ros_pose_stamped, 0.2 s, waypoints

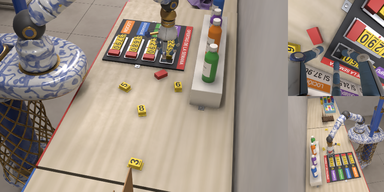R 519 289 69, -1 -1 -100, 0 100 -1, 48, tips 0 -45 147, 21 14 148, -21 14 148. Base. Camera 690 -927 945, -16 71 -68, 98 22 0
pose: {position: {x: 0.5192, y: 0.2889, z: 0.0686}, orientation: {x: -0.001, y: -1.000, z: 0.005, w: 0.005}}
gripper: {position: 0.0478}
thumb: {thumb_x: 0.0000, thumb_y: -0.0451, thumb_z: 0.1467}
index: {index_x: 0.0214, index_y: 0.0140, index_z: 0.1478}
middle: {middle_x: -0.0209, middle_y: 0.0136, middle_z: 0.1479}
base: {forward: 0.0000, left: 0.0000, turn_left: 0.000}

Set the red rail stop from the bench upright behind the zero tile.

pose: {position: {x: 0.5199, y: 0.2900, z: 0.0682}, orientation: {x: -0.001, y: -1.000, z: 0.002, w: 0.003}}
gripper: {position: 0.0472}
thumb: {thumb_x: 0.0000, thumb_y: -0.0446, thumb_z: 0.1467}
index: {index_x: 0.0210, index_y: 0.0139, index_z: 0.1477}
middle: {middle_x: -0.0204, middle_y: 0.0135, middle_z: 0.1478}
base: {forward: 0.0000, left: 0.0002, turn_left: 0.000}
